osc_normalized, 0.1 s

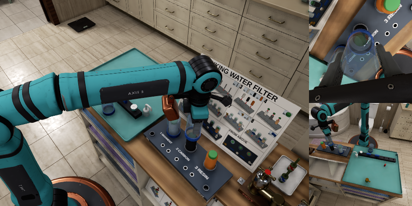R 520 -408 199, 0 0 -100, -82 -57 0, 55. Camera 48 -571 844, 55 38 -74, 54 -84 -3

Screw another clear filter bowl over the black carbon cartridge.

[0.000, 0.000, -0.013, 0.000, 0.000, 0.000, 0.18]
